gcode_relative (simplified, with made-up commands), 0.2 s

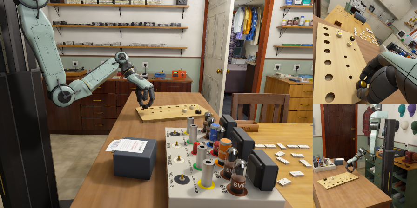R 393 345 72, 5 0 -100, 99 -9 5, 23, tips 19 33 149, 31 76 150, 8 75 150, -14 50 72. Base. Camera 863 -609 388, -38 88 -29, 92 40 1

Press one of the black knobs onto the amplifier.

G91 G1 X29.2 Y-30.7 Z19.8 A-0.3 B-0.2 C-1.2 S8.8
M100 (thumb) 0.7 0.0 0.8
M100 (index) 0.0 1.4 -0.7
M100 (ring) 0.0 0.3 -1.9
